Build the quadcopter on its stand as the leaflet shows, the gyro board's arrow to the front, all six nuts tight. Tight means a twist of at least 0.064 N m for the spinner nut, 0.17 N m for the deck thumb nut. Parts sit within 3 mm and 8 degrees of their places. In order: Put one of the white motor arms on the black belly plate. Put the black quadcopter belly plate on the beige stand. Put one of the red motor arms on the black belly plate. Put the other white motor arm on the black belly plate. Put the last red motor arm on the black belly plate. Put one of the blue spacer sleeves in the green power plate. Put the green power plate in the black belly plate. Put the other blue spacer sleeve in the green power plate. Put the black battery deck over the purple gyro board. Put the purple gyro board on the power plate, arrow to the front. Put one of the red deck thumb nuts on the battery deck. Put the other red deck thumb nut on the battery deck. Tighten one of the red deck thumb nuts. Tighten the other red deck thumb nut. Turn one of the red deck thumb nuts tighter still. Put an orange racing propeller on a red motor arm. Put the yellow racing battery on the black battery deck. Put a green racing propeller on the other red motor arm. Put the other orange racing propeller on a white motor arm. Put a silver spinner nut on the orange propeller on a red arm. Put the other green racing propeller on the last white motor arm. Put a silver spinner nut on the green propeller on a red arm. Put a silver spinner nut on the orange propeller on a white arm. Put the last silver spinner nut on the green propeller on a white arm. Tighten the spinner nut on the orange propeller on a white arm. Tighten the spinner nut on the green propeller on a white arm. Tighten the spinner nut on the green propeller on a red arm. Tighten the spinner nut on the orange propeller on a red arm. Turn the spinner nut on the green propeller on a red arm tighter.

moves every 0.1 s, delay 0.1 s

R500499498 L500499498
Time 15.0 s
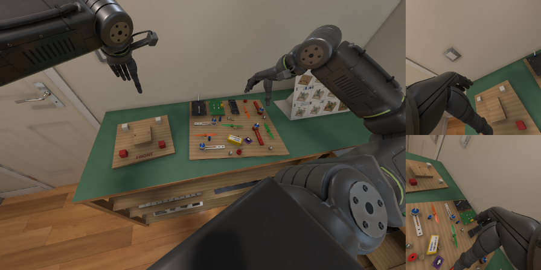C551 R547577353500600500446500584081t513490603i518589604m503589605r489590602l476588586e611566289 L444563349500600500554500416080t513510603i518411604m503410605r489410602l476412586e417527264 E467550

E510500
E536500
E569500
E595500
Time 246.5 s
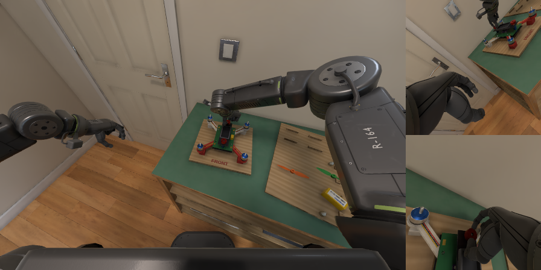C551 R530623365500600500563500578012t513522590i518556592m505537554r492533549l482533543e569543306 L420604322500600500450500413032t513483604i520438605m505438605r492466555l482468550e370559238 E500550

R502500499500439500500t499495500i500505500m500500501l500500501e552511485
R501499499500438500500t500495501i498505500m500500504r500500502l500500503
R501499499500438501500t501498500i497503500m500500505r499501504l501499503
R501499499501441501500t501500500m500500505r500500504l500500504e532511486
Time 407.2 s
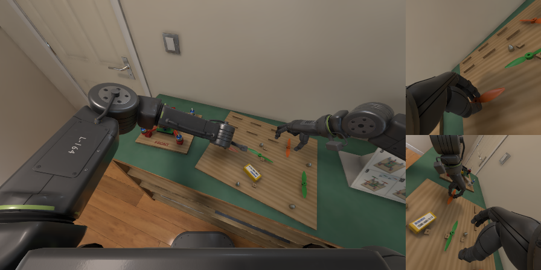C551 R574605320500600500431500573054t513507605i520574606m505574605r492534555l482533549e627558241 L525627338500600500467501406009t513472604i520452605m505449605r492466550l482467546e446553309 E500550

R475502487500460500500i500496500m500496500 L477445496
R475502487500459500500t500509500i500499500m500499500 L461456493r500499498l500499499
R475502487500459500500t500501500m500498500 L447471491
R474502488500460500500t500508499i500496499m500495499e491485533 L438484490499499500500e443486485
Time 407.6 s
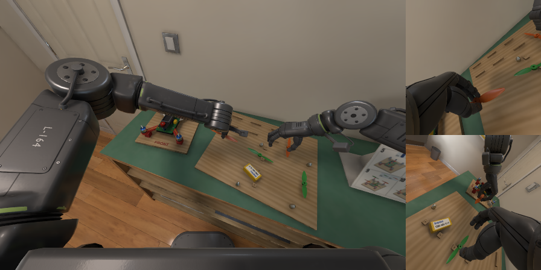C551 R566605316501600500405500532045t513512605i520569606m505569605r492534555l482533549e626554249 L516609336501600501467501406009t513472604i520452605m505449605r492466548l482466544e432542307 E500550

R475502488500460500500t500497500i500499500m500499500e488485536 L435493490
R475503487500460500500m500501500e486486537 L435497490i499506498m499507497r499499499l500499499
R476508487500460500500e484489538 L435498489500499501500
R476516487500460501500 L434498489
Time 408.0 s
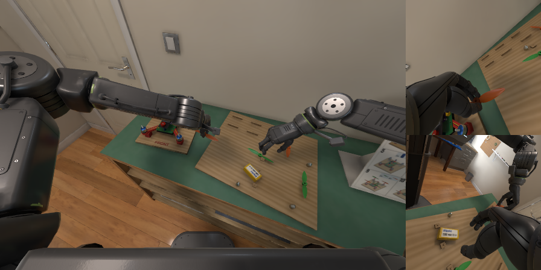C551 R557607312501600500401501484045t513511605i520568606m505568605r492534555l482533549e622549261 L495607333501600501468501405009t513472604i520452605m505449605r492465547l482465543e412540299 E500550

R479528489499465500500 L434498489
R484543492499475500500 L433498489499499500500
R491547495500485500500 L434498490499498500500e446507452
R496541496 L434498490e450509447
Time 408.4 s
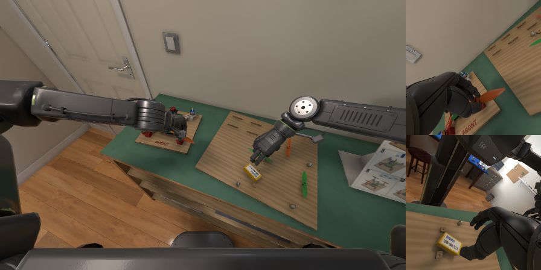C551 R551618309500600499415500448046t513510605i520568606m505569605r492534555l482533549e616551273 L472606330501600501469501405008t513472604i520452606m504450605r491465547l482465543e392542284 E500550

R499528497 L435498489e456512444
L435498488499499501500e458516439
L434498489e465520438
L434498489
